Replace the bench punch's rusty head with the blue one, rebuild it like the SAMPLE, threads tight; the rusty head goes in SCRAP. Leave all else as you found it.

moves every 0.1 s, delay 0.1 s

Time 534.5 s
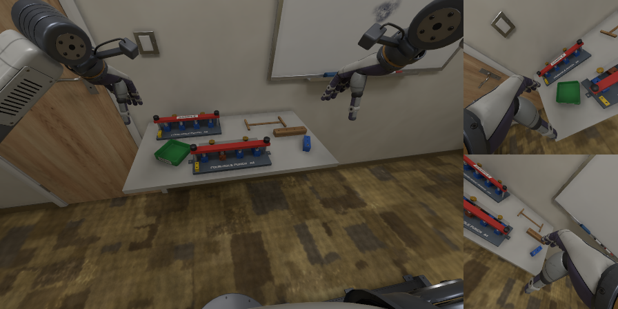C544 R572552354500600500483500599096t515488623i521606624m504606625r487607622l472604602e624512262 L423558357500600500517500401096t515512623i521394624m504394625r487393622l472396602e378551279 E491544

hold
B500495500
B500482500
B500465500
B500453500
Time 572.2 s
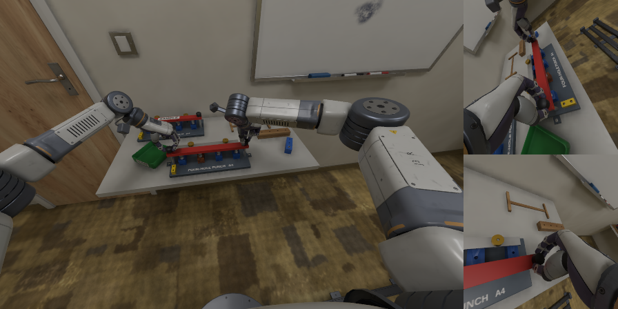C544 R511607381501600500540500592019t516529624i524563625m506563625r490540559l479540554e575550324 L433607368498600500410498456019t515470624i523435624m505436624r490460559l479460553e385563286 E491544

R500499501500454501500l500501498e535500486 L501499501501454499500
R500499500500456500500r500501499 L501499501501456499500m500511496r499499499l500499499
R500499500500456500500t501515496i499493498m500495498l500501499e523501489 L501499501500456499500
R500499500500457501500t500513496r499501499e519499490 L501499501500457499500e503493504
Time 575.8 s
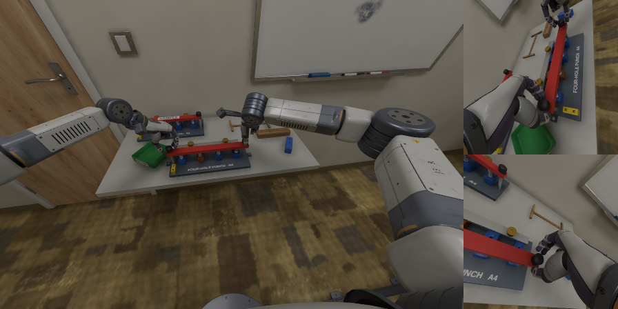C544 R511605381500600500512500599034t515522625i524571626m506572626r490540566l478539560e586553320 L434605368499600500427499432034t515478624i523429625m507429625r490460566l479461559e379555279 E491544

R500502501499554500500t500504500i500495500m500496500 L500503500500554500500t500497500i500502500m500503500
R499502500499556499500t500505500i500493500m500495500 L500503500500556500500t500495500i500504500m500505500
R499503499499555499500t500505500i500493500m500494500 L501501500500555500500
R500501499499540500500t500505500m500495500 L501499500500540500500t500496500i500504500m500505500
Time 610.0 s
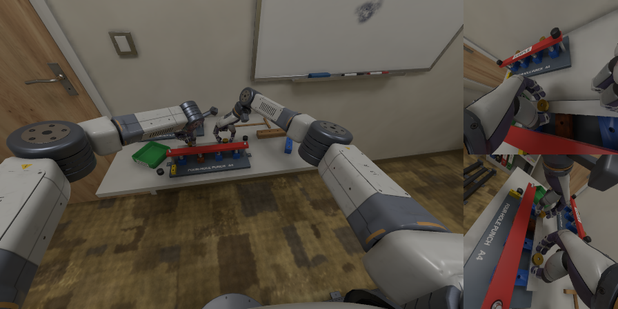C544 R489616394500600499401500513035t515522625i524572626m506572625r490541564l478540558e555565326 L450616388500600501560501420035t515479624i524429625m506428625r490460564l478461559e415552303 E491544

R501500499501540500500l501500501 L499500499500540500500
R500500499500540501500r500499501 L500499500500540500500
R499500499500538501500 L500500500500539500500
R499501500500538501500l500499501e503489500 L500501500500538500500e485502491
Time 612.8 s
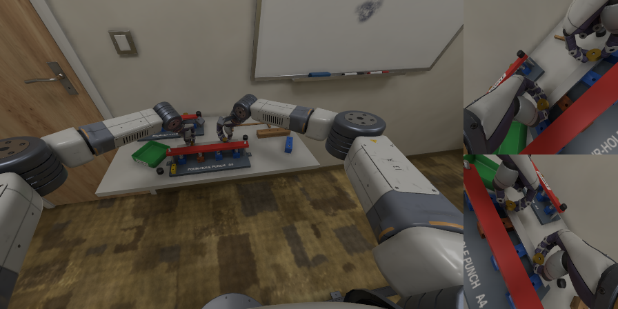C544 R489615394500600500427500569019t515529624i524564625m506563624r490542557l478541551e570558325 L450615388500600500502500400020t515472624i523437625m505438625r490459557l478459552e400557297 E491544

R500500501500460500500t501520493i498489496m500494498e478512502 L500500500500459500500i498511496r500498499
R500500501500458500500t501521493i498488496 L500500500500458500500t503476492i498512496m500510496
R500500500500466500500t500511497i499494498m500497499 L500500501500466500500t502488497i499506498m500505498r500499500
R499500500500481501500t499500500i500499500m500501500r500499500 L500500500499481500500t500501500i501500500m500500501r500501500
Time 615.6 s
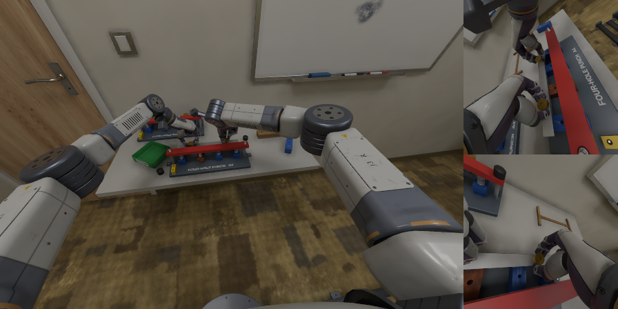C544 R489616394500600500532500595019t515529624i523563625m506564624r490540563l479539557e552555327 L450616388500600500410500457021t515472624i523436625m506436624r490460564l479461558e411566301 E491544

R501500501500493500500t502525491r500500497 L500500501500492500500t502476491i498510496m499510496r500500497l500500498
R501500501500476500500r500500497l500500498 L501500501500476500500t502474491i498512497m499512496l500500498
R500500500500462500500m499489495r500500497l500500498 L501499501500463500500r500500497l501499498e468491486
R501500500500459500500t502524492i499489497m499490496l500500498 L501499501500459500500i498512496l501499498
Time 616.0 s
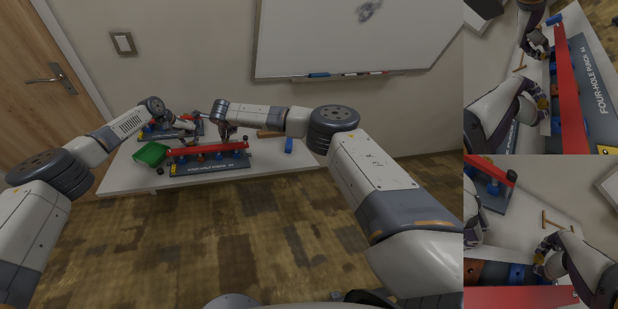C544 R489616394500600500511500599019t515529624i523563625m506563625r490540560l479539554e556555327 L450616388499600500421500439019t515470624i523437625m505437624r490460560l479460555e406566299 E491544

R500500501500460500500t501521493i499490497m499491496r500501498l500501498 L501500501501459500500r500499497l500499498
R500500501500460500500t501519494m500492497e521501497 L501500501501460499500t502477492i499510497m501509497l500500498e491488496
R500500501500460501500t500518495i498491497r499501498l500501499 L500500501500461499500t503479493i499509498m501508497l500499498e499503499
R501500501500461501500t500516495i499492497m500493497r499501499l500501499 L500500501500461500500i499508498r499499499
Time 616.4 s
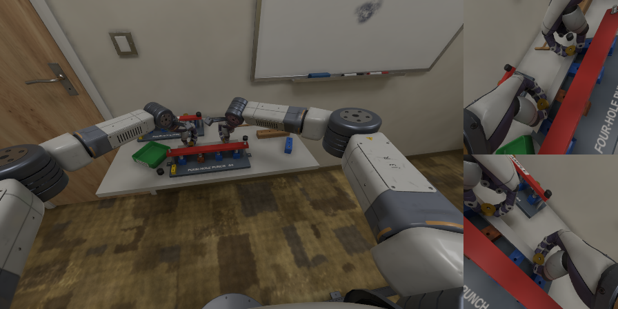C544 R489616394501600500455501589019t516529624i524563625m506563625r491541558l479540552e567556326 L450616388500600500466500406019t514471624i524437625m506437625r490460557l479459552e398560295 E491544

R500500501500462500500 L501500501500461500500t503482494i498507497l500499499
R501500501500461500500t500516495i499493498m500494498r500502499l500501499 L501500501500460500500t503484495i498506498m500507497r500499499
R500500501500460500500t500519494i498491497m500492497 L501500501500459500500t503486496i499505498m500506497r500498499
R500500501500459500500t501523492i498489496m500491496 L500500501500459501500t504482495i499506498m500508497
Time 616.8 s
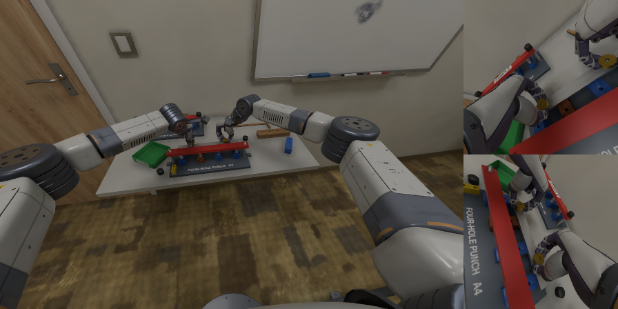C544 R489616394500600499415501553020t515528624i524563625m506563625r490542556l478542551e568561325 L450616388500600500521500402020t514471624i524437625m506436625r490459556l478458551e402561297 E491544

R500500500500459500500t501518494i499491497m500493497 L500500501500460501500t503484495m500507497
R500500500500471500500t500507498i500497499m500498499 L500500501500472500500t501494498i499502499m500503499r500501500
R500500500500486500500t500499500i500501500m500501500 L500500501500486500500t500501500i500499500m500499500
Rt500497500i500503500m500504500 L500499500t501503500i500496500m500497500
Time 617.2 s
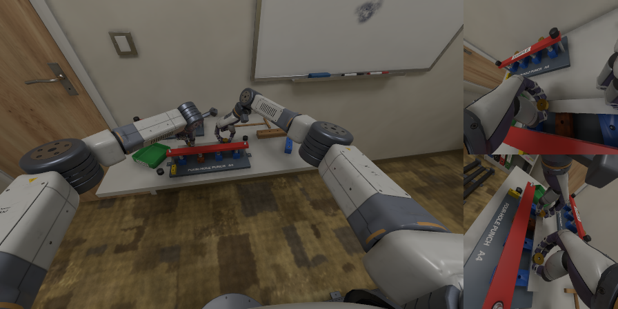C544 R489616394500600500400500510020t516528624i524564625m506563625r490543556l478542551e556565326 L450616388500600501562501421021t512473624i524437624m507436624r490458556l478458551e413562302 E491544

R500499499500498500500t500495500i500505500m500505500 L501498500499498501500t501504500i500494500m500495500
R500498500500500500500t499494500i500506500m500507500r500498504l500499501 Lt502505500i500493500m500493500r500500503l500501501
R500498500500503500500t499496500r500499504l501498505 L500498500499502500500i500495501m500495501r500501504l501502505
R500499500500517499500t500499500r500497504l500499504e523495499 L499499500500517500500t501501501m500498501r500501507l500501504
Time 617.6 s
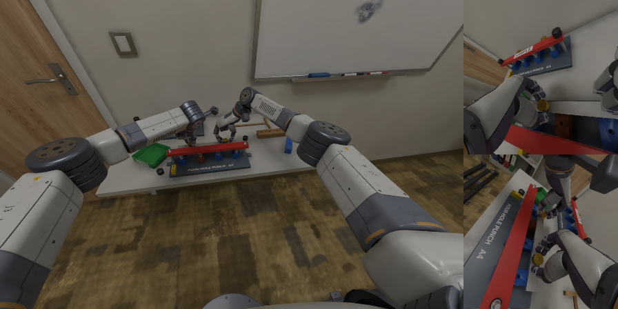C544 R489615394499600500400500508032t515522624i524570625m506569625r490542558l478541552e555565326 L450616388499600500564501423033t514477624i524430625m507430625r490459558l478459552e414562303 E491544

R500500500500532499500r500499505l500499503 L499500500500532500500l500501503
R501500499500540500500r500499505l501498503 L499501499500540500500r500500504l500500502
R500500499500539501500r500500504l501498503 L500500499500540500500e472499487
R499500499500538501500e513479500 L500500500500539500500r500500502l500500502
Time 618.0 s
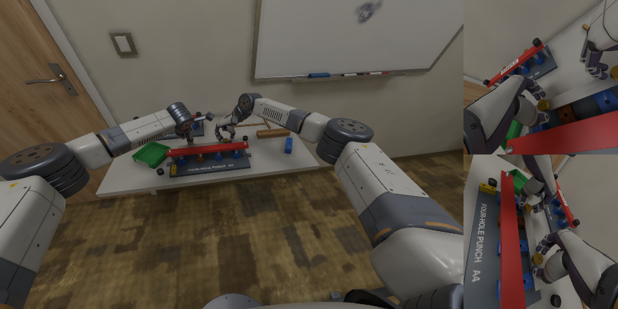C544 R490616394501600500413501549034t515522624i524571625m506571625r490540564l479539557e566563326 L450616388499600500525500403034t515478625i524429625m507429625r490460564l478460556e406562299 E491544

R499500500500539500500r500500501l500500501e504483500 L499500500500538499500
R499500500500539500500l500501501 L499501500500539499500l500500502
R500501500500540501500r500500501 L499501500500539500500r500500501
R500501500500540500500l500501501 L500501501500540500500
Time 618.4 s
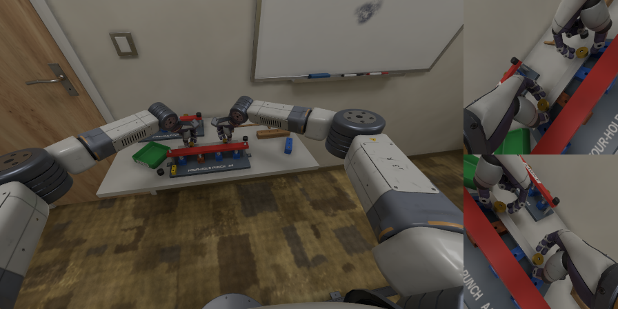C544 R489616394500600500451500587034t515522624i524571625m506571625r490540566l479539559e569557325 L450616388500600500471500404034t515478625i524429625m507429625r490460566l478460558e399563295 E491544

R499501501500540500500 L500501501500540500500l501501501
R499501501500541500500t500504500i499496500m500496500 L499501500500541500500t500493500i500505500m500505500
R500501500500542500500 L500501499500542500500
R500501500500536500500i500496500 L500501500500536500500t500493500i500505500m500506500
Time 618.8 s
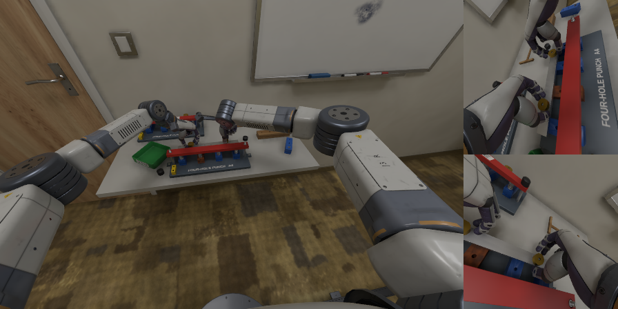C544 R489616394500600500506500600030t515524624i524569625m506569625r490540566l478539559e561555326 L450616388500600500424500435028t515474625i524431626m507431626r490460566l479461559e403567297 E491544

R500501500500521500500t500503500i500496500m500496500 L501501500501521500500t500497499i500501500m500501500
Ri500496500 Lt501489497i499504499m499504498r500500498l500500499
Rt500503500m500497500 Lt501481494i499507498m499507497r500500497l500500497
R500500500t500504500i500499500m500499500r500500499 Lt502474490i499511496m499511495
